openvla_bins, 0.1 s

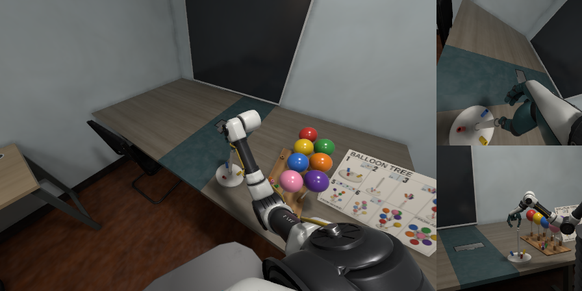R 63 -12 735, 0 72 69, -32 -65 68, 32, tips 15 24 124, 24 70 125, 7 70 126, -10 40 66, -21 39 59. Base. Camera 750, 0 -72 -69

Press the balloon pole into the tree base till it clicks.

128 129 129 128 128 128 84 128 128 128 128 128 128 128 128 128 128 128 128 128 128 128 128 128 128
